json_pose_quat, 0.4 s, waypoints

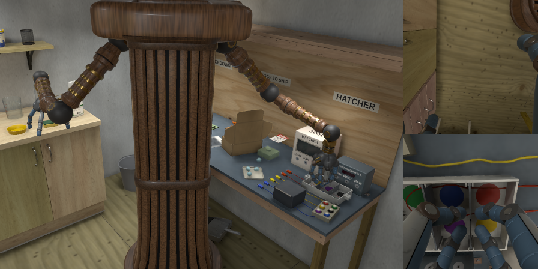R -86 -786 889, 1 0 -100, 98 -17 1, 28, tips 0 -24 178, 24 0 179, 0 23 179, -23 0 179. L 263 714 1045, 0 0 -100, 0 -100 0, 192, tips 0 106 179, 145 0 158, 0 -106 179, -145 0 158. Base. Camera -1605 -22 1858, 91 -7 -42, -6 -100 3
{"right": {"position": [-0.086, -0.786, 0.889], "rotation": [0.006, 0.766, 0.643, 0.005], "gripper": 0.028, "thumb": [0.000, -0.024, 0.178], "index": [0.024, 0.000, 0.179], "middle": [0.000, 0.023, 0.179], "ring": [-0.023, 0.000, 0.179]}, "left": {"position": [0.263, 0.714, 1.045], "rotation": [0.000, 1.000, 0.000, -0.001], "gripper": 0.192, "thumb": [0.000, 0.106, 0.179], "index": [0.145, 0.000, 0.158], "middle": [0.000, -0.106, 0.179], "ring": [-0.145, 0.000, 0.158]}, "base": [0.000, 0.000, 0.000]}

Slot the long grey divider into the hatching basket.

{"right": {"position": [-0.033, -0.748, 0.955], "rotation": [0.004, 0.795, 0.606, 0.006], "gripper": 0.027, "thumb": [0.000, -0.025, 0.178], "index": [0.023, 0.000, 0.179], "ring": [-0.024, 0.000, 0.178]}, "left": {"gripper": 0.161, "thumb": [0.000, 0.092, 0.179], "index": [0.146, 0.000, 0.158], "middle": [0.000, -0.087, 0.179], "ring": [-0.146, 0.000, 0.158]}}
